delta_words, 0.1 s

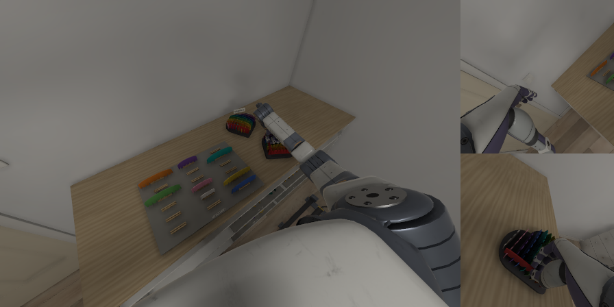R 220 616 602, -14 99 1, 97 14 18, 0, tips 16 39 124, 21 52 122, 3 51 123, -10 41 67, -21 38 63. L -596 199 -29, 0 100 0, 44 0 -90, 96, tips 15 12 123, 21 -106 124, 4 -106 125, -13 -107 122, -28 -104 102. Base. Head -26 50. Camera 688, 0 77 64, 100 0 0

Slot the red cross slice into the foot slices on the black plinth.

R down 5t501510497i500495498m501496497r499499500l500500500 L right 0 B500500500 E500500
